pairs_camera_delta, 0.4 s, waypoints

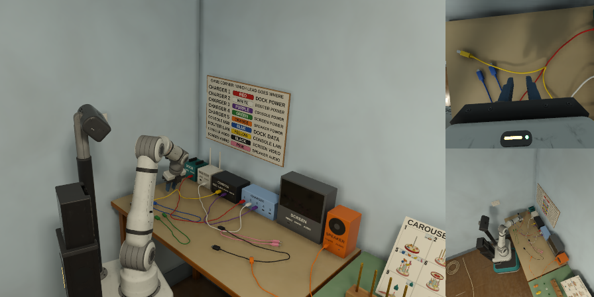R -268 202 1937, -28 75 61, 73 -25 64, 27. Base. Camera 970, 3 -93 -36

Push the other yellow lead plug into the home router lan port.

position x=-76 y=+5 z=-15 rotation rx=+1.4 ry=-28.9 rz=-9.7 | base forward=+0 left=+0 turn_left=+0.0
